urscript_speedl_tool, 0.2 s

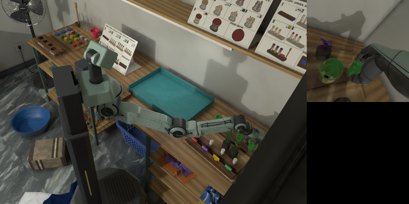R 650 1303 1068, 10 100 1, 99 -10 10, 51, tips 20 20 149, 30 89 149, 8 90 150, -13 50 71. Base. Camera 1400, 2 68 74, 100 -3 0

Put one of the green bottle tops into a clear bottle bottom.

speedl(in_tool([0.000, 0.010, -0.094, 0.00, 0.00, 0.00]), a=5)
rq_move(175)
set_thumb([0.000, 0.000, 0.000])
set_index([0.000, 0.000, 0.000])
set_middle([0.000, 0.000, 0.000])
set_ring([0.000, 0.004, -0.008])
set_base([0.000, 0.000, 0.00])
